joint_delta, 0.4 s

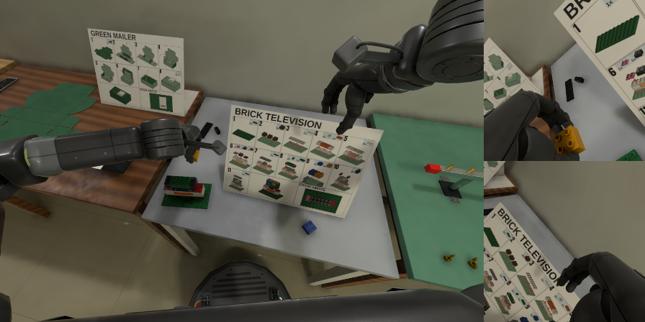R joints 139 63 -113 134 -97 76 -109, 379 -221 362, 0 0 -100, 100 1 0, 46, tips 15 16 125, 24 77 125, 6 77 126, -10 40 66, -22 39 60. L joints 78 40 -87 123 37 -86 73, 451 114 176, 7 12 -99, -99 15 -5, 26, tips 15 -26 124, 24 -66 126, 6 -67 125, -10 -42 56, -22 -42 51. Torso joints 293. Base. Camera 86 -6 634, 58 -4 -81, -7 -100 0

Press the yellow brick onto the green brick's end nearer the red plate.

R500500500500500501500499t500500500i500500500m500501500r500500500l500500500 L429620492574471596528485t503470489i497516494m499515494r500500501l500500500 B500500500
